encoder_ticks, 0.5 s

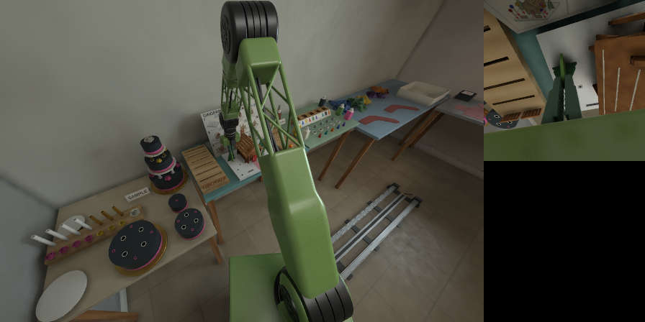R joints -16 43 110 0 27 -11, 783 208 934, 0 0 -100, 46 -89 0, 5. Torso joints 710. Base. Camera 21 189 1633, 70 -5 -71, -7 -100 0
1865,2535,3303,2045,2353,1918,5,710,0,0,2048

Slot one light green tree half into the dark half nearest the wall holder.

1865,2535,3303,2045,2352,1919,20,710,0,0,2048
